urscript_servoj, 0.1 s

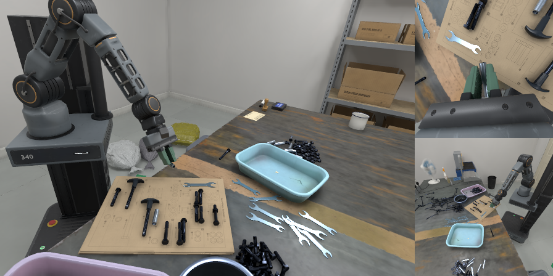R joints -64 31 117 98 -13 118, 314 422 92, 41 34 -85, 44 -89 -14, 13. Torso joints 464. Camera 998 359 540, -85 24 -46, 24 97 6
servoj([-1.1121, 0.5388, 2.0483, 1.7173, -0.2243, 2.0536])
rq_move(220)
set_torso([0.464])

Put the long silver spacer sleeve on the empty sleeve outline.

servoj([-1.0866, 0.5393, 2.0554, 1.8269, -0.3117, 2.0494])
rq_move(255)
